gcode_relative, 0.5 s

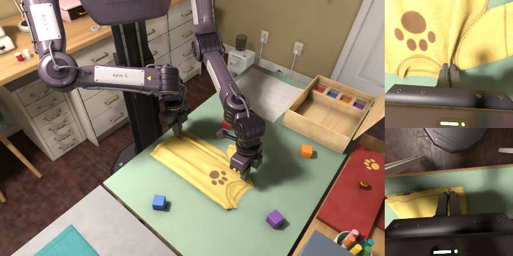R 300 73 15, 8 4 -100, -50 86 0, 4. L 553 220 15, 8 4 -100, -51 86 -1, 4. Base. Camera 978 -103 759, -66 23 -72, 33 94 -1

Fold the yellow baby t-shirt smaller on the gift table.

T1 G91 G1 X5.9 Y-9.5 Z13.7 A0.5 B-1.0 C-0.5 S5.9
T2 G91 G1 X6.0 Y-11.5 Z16.6 A0.9 B-1.1 C-0.7 S0.0
